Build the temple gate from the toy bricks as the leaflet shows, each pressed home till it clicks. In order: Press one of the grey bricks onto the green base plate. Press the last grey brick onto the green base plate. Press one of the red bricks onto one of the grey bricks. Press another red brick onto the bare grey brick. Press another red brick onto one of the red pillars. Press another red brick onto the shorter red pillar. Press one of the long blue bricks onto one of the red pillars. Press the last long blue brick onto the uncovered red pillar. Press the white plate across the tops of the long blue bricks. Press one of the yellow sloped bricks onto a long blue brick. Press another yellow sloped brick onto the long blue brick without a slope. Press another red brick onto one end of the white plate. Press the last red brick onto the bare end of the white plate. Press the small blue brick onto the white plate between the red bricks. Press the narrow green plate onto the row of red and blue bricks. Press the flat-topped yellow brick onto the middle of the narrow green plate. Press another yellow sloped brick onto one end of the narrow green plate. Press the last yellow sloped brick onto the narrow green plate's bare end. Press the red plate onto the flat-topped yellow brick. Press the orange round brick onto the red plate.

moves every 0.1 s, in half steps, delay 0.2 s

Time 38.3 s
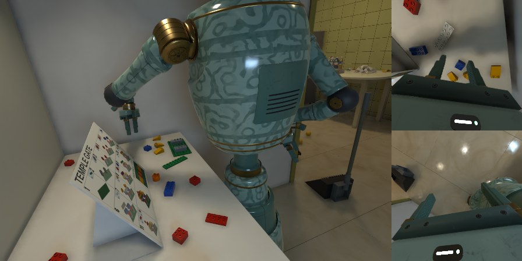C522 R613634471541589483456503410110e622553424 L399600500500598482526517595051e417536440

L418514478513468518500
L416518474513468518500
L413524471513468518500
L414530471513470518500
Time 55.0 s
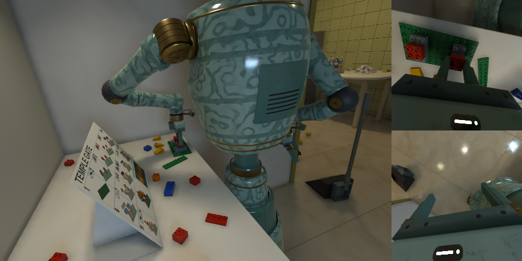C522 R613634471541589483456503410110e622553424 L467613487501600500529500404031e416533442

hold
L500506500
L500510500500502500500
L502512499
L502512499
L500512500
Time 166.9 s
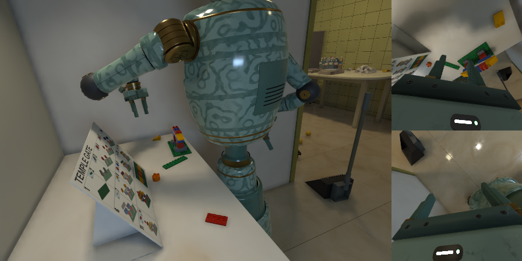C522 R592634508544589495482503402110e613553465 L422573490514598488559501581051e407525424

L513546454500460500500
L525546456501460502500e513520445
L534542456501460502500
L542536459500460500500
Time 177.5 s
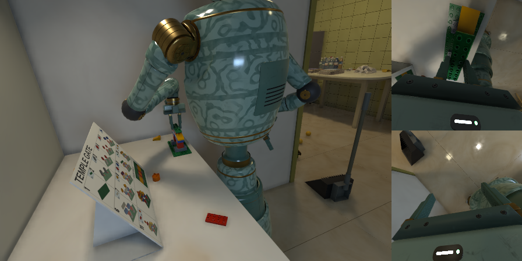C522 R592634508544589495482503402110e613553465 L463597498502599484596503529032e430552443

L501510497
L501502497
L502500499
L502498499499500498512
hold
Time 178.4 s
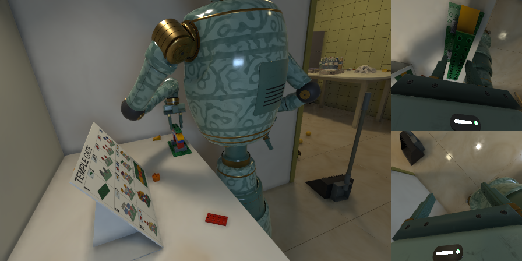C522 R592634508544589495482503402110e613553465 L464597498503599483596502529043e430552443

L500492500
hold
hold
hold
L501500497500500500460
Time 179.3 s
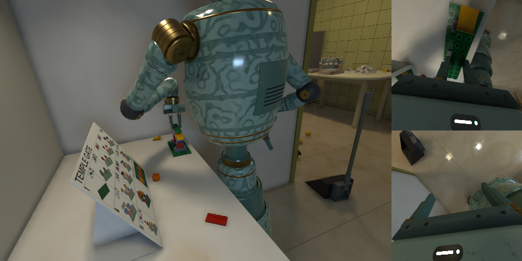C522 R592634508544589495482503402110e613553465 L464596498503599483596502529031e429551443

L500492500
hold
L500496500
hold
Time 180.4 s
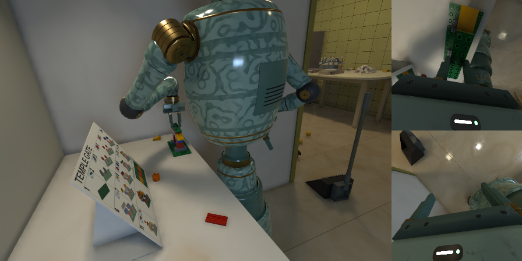C522 R592634508544589495482503402110e613553465 L463595498503599483596502529031e429550443

L502514499e513514494
L501522497e516516492
L501528497499498503500e518518491
L501526497e516518492
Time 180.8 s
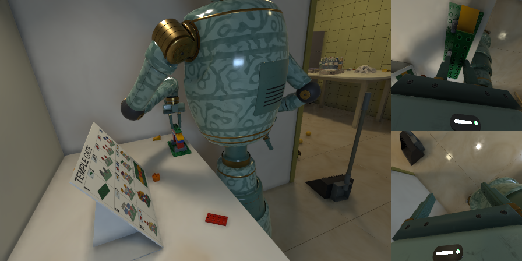C522 R592634508544589495482503402110e613553465 L463596498503599483596502529031e430551442

L501522497500500500500e510514493
hold
hold
L501510497
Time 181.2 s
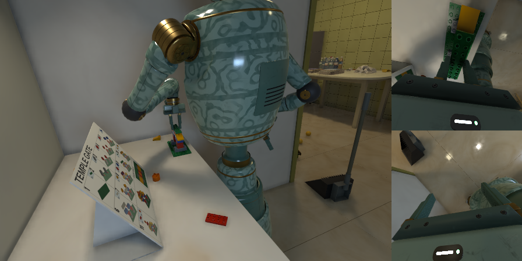C522 R592634508544589495482503402110e613553465 L463597498502599483596503529031e430552443

L501502497500500500515
L501500497
hold
hold
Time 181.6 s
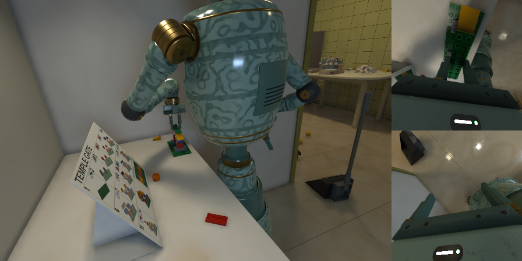C522 R592634508544589495482503402110e613553465 L463597498502599483596503529046e430552442

hold
hold
L501498502e491488504
Le471464514
Le455444522
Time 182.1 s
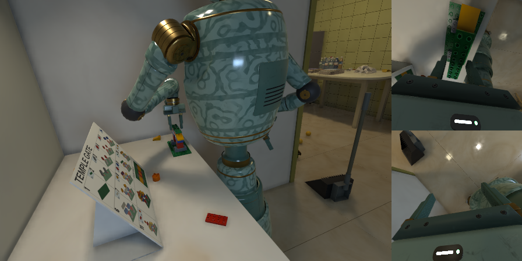C522 R592634508545589495482503402110e613553465 L464597498502599483596503529046e429551443

Le452434526
Le456428528
Le464424531
L501498502e469424533
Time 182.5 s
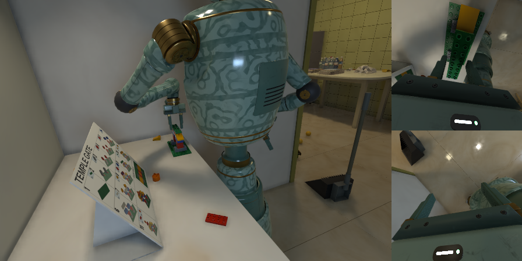C522 R592634508544589495482503402110e613553465 L464597498502599483596503529046e421538448

Le477424536
Le483420537
L500498500501500497500e489422537
Le496448524
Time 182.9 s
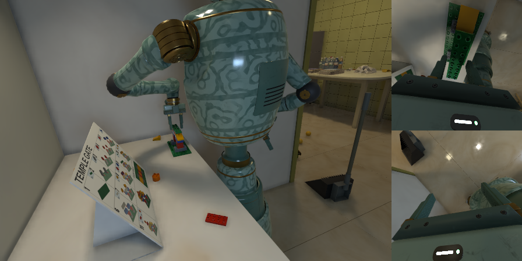C522 R592634508544589495482503402110e613553465 L464597498502599483596503529046e416522455

hold
hold
hold
L500474500
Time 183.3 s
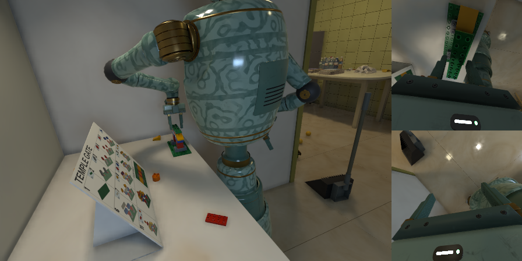C522 R592634508545589495482503402110e613553465 L464597498503599484596502529046e415516458

L495450498500502500504
L469442486500510500500
L440450474498518501500
L413472463498524501500
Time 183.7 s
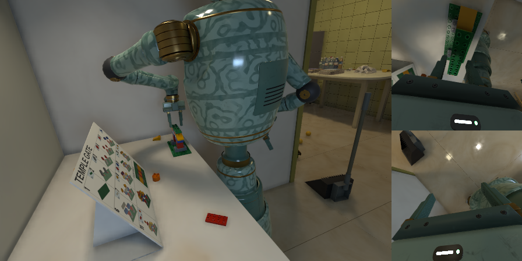C522 R592634508544589495482503402110e613553465 L463590498503599484596502528050e413510457

L399500458498528501500
L393516454498532501500
L393520454498534501500
L393522454498538501500
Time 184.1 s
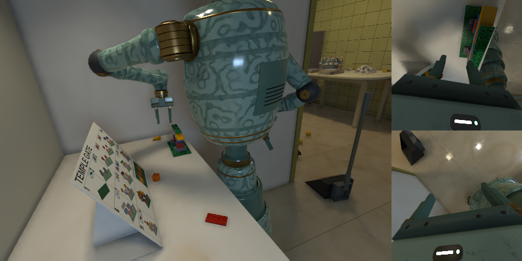C522 R592634508544589495482503402110e613553465 L444586490500599483599502511050e405507441

L396522455498538501500
L396522455498540501500
L398520456498540501500
L401520457498540501500
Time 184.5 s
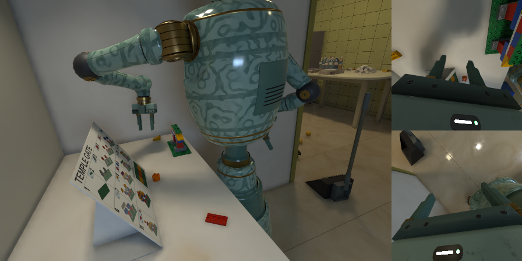C522 R592634508544589495482503402110e613553465 L425590482496598483599502487050e402509429

L400518460498538501500
L400520460498538501500
L399520458500540500500
L399520458500540500500
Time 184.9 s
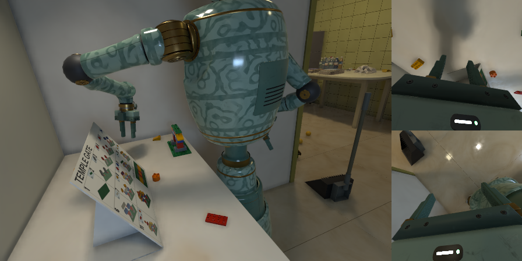C522 R592634508544589495482503402110e613553465 L401595472491598484590501457050e402510414

L397520457498540501500
L397520457498538501500
L397522457500536500500
L398524459501534502500
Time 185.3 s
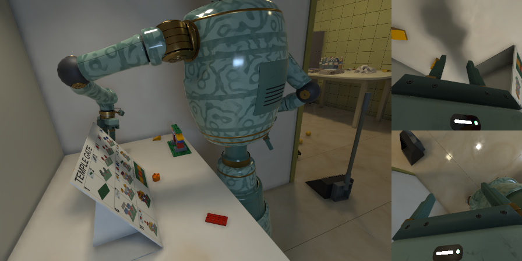C522 R592634508544589495482503402110e613553465 L380600464487598486575500434050e403512408

L402530459499532503500
L414536466498528501500
L434542474500522500500
L461544488500514500500
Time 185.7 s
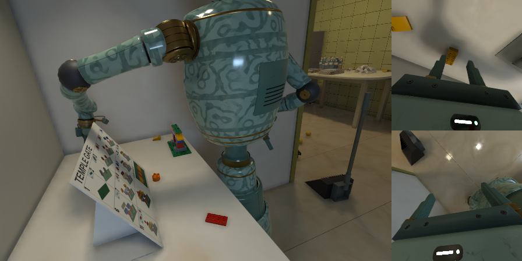C522 R592634508544589495482503402110e613553465 L359605455485598489558500418050e404516410

L482540495501508502500
L496524502501504502500
L500508500
hold
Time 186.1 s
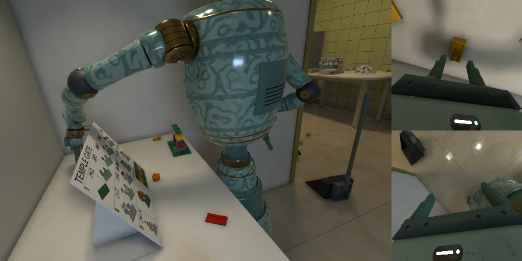C522 R592634508544589495482503402110e613553465 L351614452484598490550500413050e405522415

hold
L504510503
L506520504
L506530504
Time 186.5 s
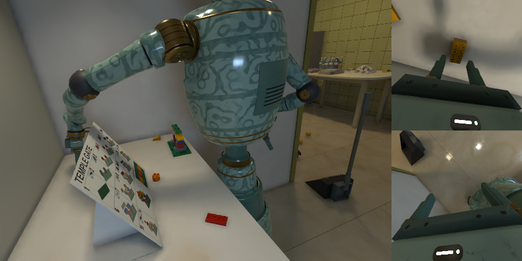C522 R592634508544589495482503402110e613553465 L352615452483598491550500413050e405522415

L501532502
L500530500
L500520500
L501510502
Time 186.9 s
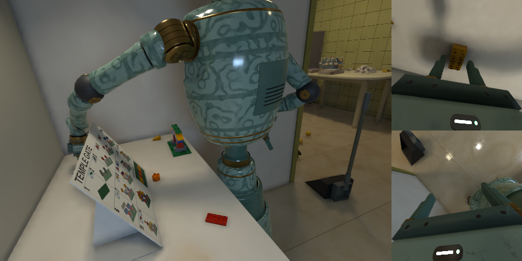C522 R592634508544589495482503402110e613553465 L352621452484598490550500413050e407527419

hold
hold
L500498500500500500460
L500498500500500500460
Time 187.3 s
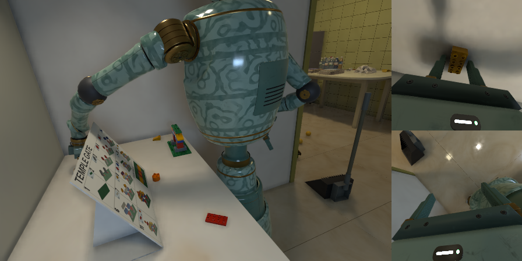C522 R592634508544589495482503402110e613553465 L352623453483598491550500413050e407528420

L500498500500500500460
L502500499500500500490
L500496500500500500490
L500474500500500500490e489476486
L504448503
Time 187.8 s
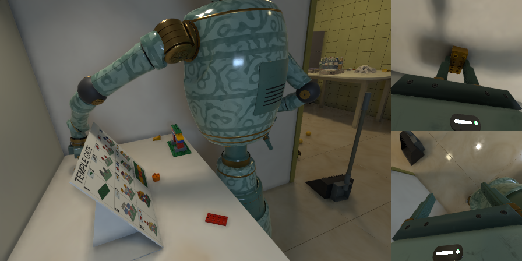C522 R592634508544589495482503402110e613553465 L352622453484598491550500413031e407527419

L524428508500492500500
L550422520500482500500
L578434531499474498500
L597452539499470498500
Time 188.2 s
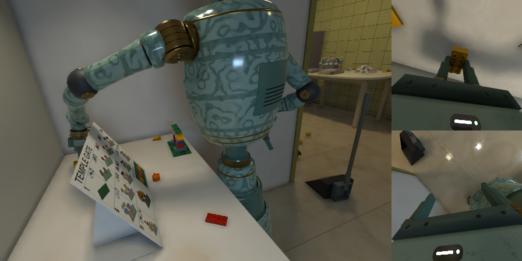C522 R592634508545589495482503402110e613553465 L357610454483598490554501416031e404518411

L606464544501466497500
L606470544501464497500e495482509
L609474545499462498500e494484521
L610474547499460498500
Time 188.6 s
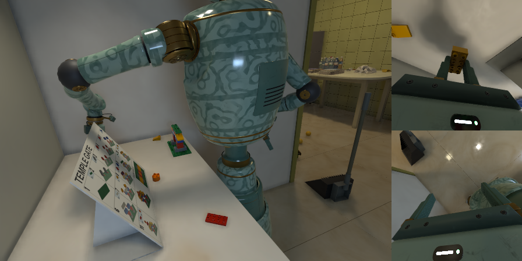C522 R592634508545589495482503402110e613553465 L377601463486598487572501431031e403512409

L606474544499460498500
L606474544501460497500
L602476541501460497500
L603476543499460498500
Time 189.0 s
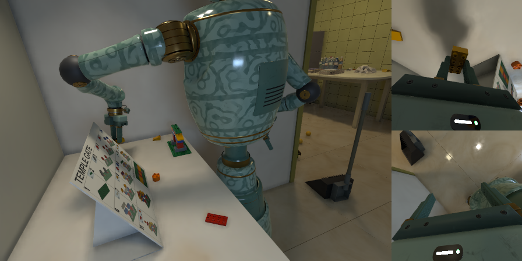C522 R592634508545589495482503402110e613553465 L399596471491598483588500453031e402511415

L603476543499460498500
L604474545499460498500
L606474544499460498500
L609472545500460500500
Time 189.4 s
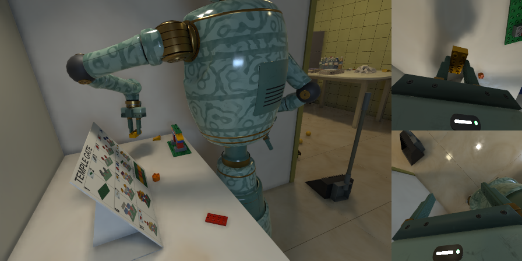C522 R592634508545589495482503402110e613553465 L420591480496598481598500480031e402510426

L606474544502462499500
L607474546501462497500
L609476545501464497500
L606484544499468498500
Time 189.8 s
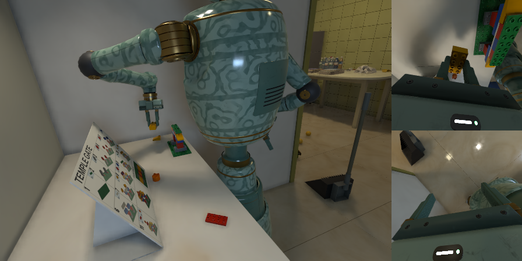C522 R592634508545589495482503402110e613553465 L442585489502598481600500507031e405507441

L594502538500474500500
L573520531502480499500
L542534517502488499500
L516536506501494497500
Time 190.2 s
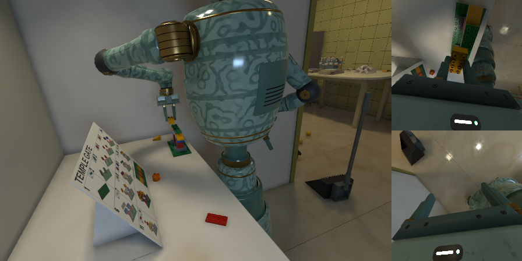C522 R592634508544589495482503402110e613553465 L460584496504598481597500525031e410507454

L503526501
hold
L498500501501500502500
hold
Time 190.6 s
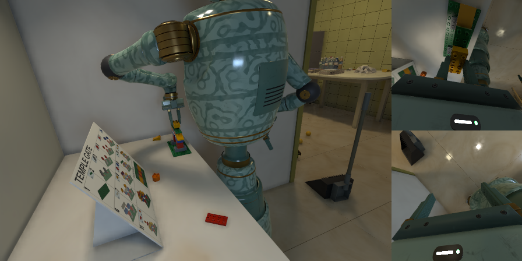C522 R592634508544589495482503402110e613553465 L463591498507598482596499529031e413512458

hold
L499506498499500503500
L499512498498500505500
L500514500
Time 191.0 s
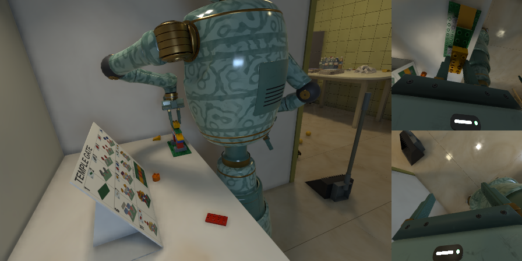C522 R592634508544589495482503402110e613553465 L463591498505598482596500529031e414512458

L500512500
L499512498
L499514498
L499522498
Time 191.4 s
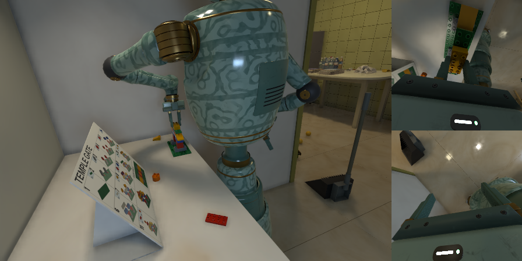C522 R592634508544589495482503402110e613553465 L463593498504598481596502529031e414513459

L499528498
hold
hold
hold
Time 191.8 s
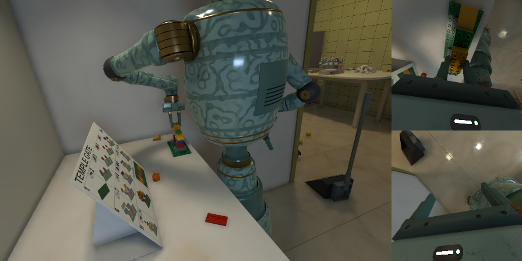C522 R592634508544589495482503402110e613553465 L463594498504598481596502529031e415514459

L499512498
L499502498500500500516
L499500498
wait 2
L500494500
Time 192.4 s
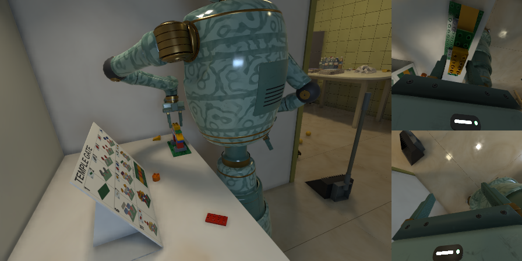C522 R592634508544589495482503402110e614553465 L463594498504598481596502529047e414514459

L500472500
L495450503500498500504
L474450519501486502500
L449464536500474504500
